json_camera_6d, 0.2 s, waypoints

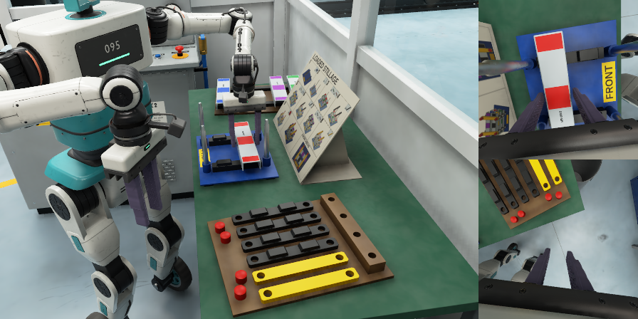R -176 101 775, 4 84 55, -35 52 -77, 38. L 20 -60 1297, 4 84 55, -99 10 -9, 68. Base. Camera 1539, -4 -84 -55
{"right": {"position": [-0.176, 0.101, 0.775], "rotation": [0.934, 0.166, -0.315, -0.354, 0.523, -0.775], "gripper": 0.038}, "left": {"position": [0.020, -0.060, 1.297], "rotation": [0.127, 0.538, -0.834, -0.991, 0.100, -0.087], "gripper": 0.068}, "base": [0.000, 0.000, 0.000]}

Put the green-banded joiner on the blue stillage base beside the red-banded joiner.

{"right": {"position": [-0.176, 0.101, 0.775], "rotation": [0.934, 0.165, -0.316, -0.354, 0.523, -0.775], "gripper": 0.038}, "left": {"position": [0.022, -0.082, 1.285], "rotation": [0.127, 0.538, -0.834, -0.991, 0.100, -0.087], "gripper": 0.068}, "base": [0.000, 0.000, 0.000]}
